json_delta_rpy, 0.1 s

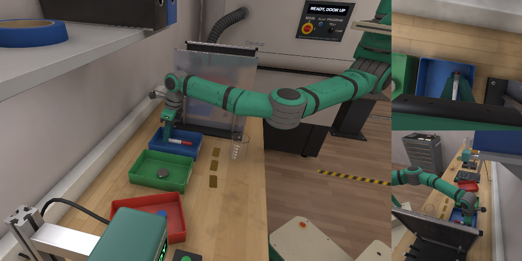R 456 657 20, 12 12 -98, 71 -70 0, 16. Camera -270 986 588, 70 -46 -55, -53 -85 4

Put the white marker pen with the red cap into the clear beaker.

{"arm": {"position": {"x": -0.1, "y": 0.1, "z": 9.0}, "grip": 0.00}}
